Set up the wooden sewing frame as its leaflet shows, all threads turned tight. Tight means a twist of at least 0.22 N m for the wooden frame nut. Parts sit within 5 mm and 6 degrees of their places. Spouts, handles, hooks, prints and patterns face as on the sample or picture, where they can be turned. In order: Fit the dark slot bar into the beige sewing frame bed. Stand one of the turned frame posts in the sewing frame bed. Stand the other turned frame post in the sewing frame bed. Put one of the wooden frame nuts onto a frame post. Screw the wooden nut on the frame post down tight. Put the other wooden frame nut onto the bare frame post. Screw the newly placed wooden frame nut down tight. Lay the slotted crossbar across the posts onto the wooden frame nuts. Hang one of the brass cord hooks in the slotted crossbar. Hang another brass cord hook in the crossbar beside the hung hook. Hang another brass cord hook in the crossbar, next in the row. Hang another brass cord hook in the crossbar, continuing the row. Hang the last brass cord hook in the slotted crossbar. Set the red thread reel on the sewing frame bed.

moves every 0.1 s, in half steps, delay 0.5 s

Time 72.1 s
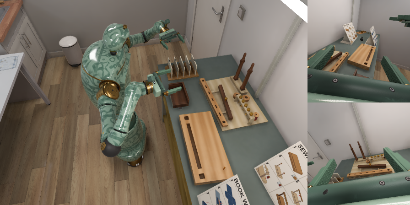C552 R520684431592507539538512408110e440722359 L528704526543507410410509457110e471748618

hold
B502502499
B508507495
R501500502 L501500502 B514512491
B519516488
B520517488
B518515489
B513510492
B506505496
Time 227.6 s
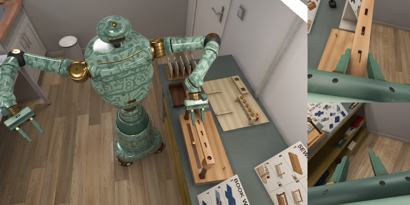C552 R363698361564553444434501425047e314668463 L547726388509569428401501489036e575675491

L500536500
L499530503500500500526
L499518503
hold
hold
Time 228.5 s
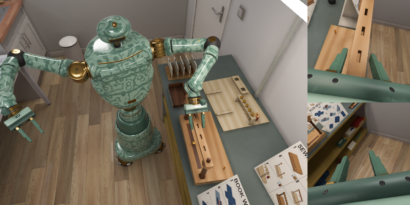C552 R363698361564553444434501425047e314668463 L547734388509569428401501489062e575679490

L500456528
L509454535500502500468
L535472546503504501500
L563496557504504500500
L579512560504506500500
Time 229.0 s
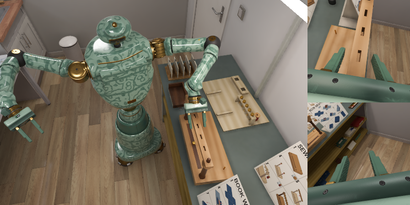C552 R363698361564553444434501425047e314668463 L547730390509569428401501489062e575677492

L583520558503506501500e499538582
L583524558503506501500e495538575
L580524557504506500500e492540563
L582528556504504499500
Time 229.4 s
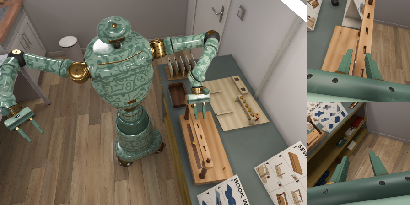C552 R363698361564553444434501425047e314669463 L555724399507570429400501491030e577679506

L584528556504504499500
L582528556504506500500
L581530559504506500500
L579530560504504499500
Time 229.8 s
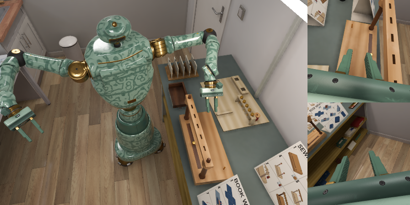C552 R363698361564553444434501425047e314668463 L573729412503572430400500496030e576688523

L577530560504504499500
L575532561504506499500
L574534564506506498500
L572534564506504498500
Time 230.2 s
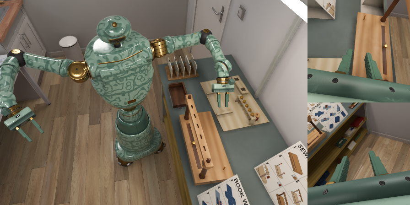C552 R363698361564553444434501425047e314668463 L591735425500573432400500500030e573695532

L568536566504504500500
L567538568504506500500
L565540569504506499500
L562542571504506499500
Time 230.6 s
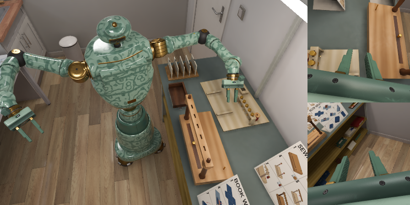C552 R363698361564553444434501425047e314668463 L608743438497575434400500504030e572697536

L559548569506504498500
L554548561506504498500
L545548549504504499500
L531540529
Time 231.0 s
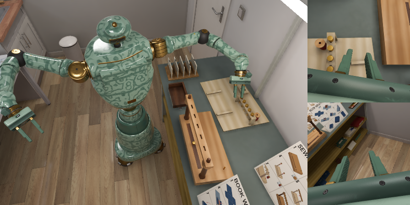C552 R363698361564553444434501425047e314668463 L623751453495577436400500508030e572696535

L515532511502502499500e504514466
L505518502
hold
hold
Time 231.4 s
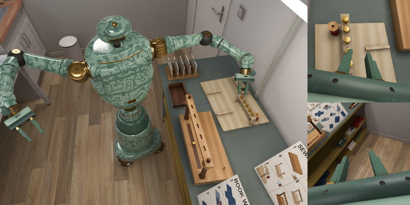C552 R363698361564553444434501425047e314668463 L635762467492579439401500512030e575695526

hold
L499514498
L497528497
L499528496
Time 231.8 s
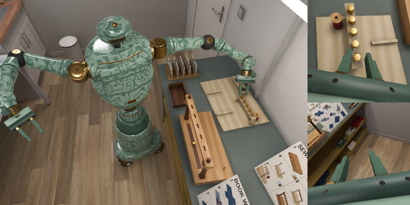C552 R363698361564553444434501425047e314668463 L637766468492579439401500513030e576697521

L499522496
L499514498
hold
hold
L500498500500500500479
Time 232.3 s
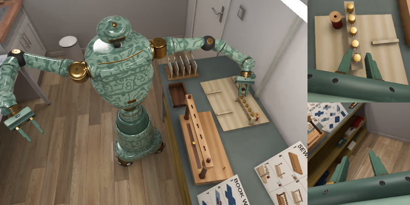C552 R363698361564553444434501425047e314668463 L636770467492579439401500512030e577699518

hold
hold
hold
hold
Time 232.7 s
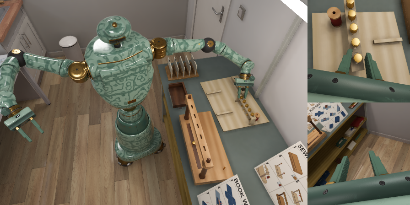C552 R363698361564553444434501425047e314668463 L636773467492579439401500512030e577699517

hold
L500484500
L502468499
L502458499
L500456500
L498456501
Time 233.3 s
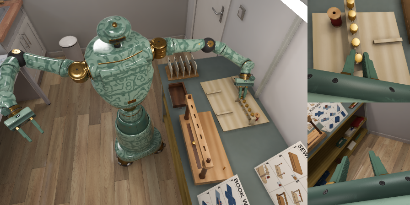C552 R363698361564553444434501425047e314668463 L637773467492579439401500512017e577699517

L497456499
L492456497
L482454492
L460450479500502500500
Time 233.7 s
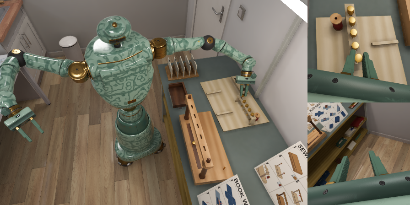C552 R363698361564553444434501425047e314668463 L637764467492579439401500512017e576696521

L438448468
L425450462498502501500
L420452460498504501500
L418454459
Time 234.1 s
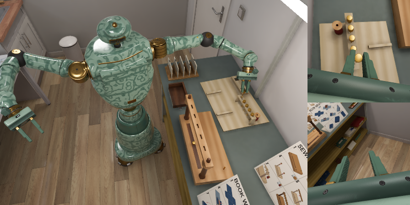C552 R363698361564553444434501425047e314668463 L634753465492579440401500512017e575695528

L415458458
L414460456501502502500
L414460456501504502500
L415460458
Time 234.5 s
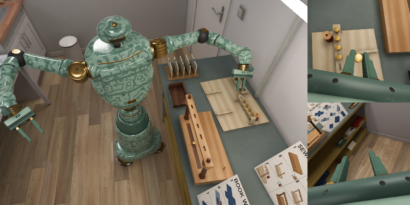C552 R363698361564553444434501425047e314668463 L620743458492579439401501514017e570696540

L415460458499504503500
L413460459
L415460458
L416460455500502500500
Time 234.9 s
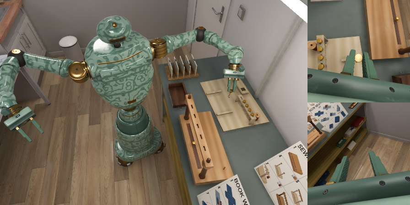C552 R363698361564553444434501425047e314668463 L599733447491579440401501515017e568696543

L416460455500504500500
L415460458
L415460458
L414462456498502501500
